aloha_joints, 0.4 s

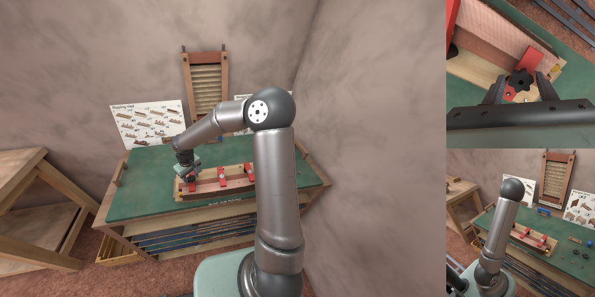R joints 10 32 45 113 -31 48 -163, 456 207 121, 0 0 -100, -59 81 0, 52. Torso joints 572. Base. Camera 14 135 719, 71 -14 -69, -19 -98 0
[0.166, 0.560, 0.792, 1.964, -0.533, 0.841, -2.848, 0.48, 0.572, 0.000, 0.000, 0.000]

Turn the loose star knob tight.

[0.166, 0.557, 0.792, 1.967, -0.532, 0.840, -2.847, 0.11, 0.572, 0.000, 0.000, 0.000]
